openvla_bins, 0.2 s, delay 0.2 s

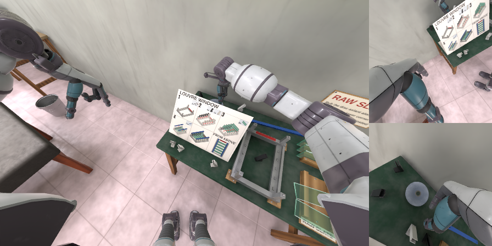R 256 -156 852, 7 86 51, 46 -48 75, 19, tips 21 30 153, 23 86 155, 9 54 92. L -370 -58 488, -20 83 52, -43 40 -81, 85, tips 22 14 152, 22 -130 153, 9 -54 93. Base. Head 0 54. Camera 728, 0 -58 -81

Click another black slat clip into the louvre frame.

113 121 134 125 144 151 41 128 128 128 128 128 128 128 128 128 128 128 128 128 128 128 183 128 128 128 128 128 128 128 128 128 128 128 128 128 128
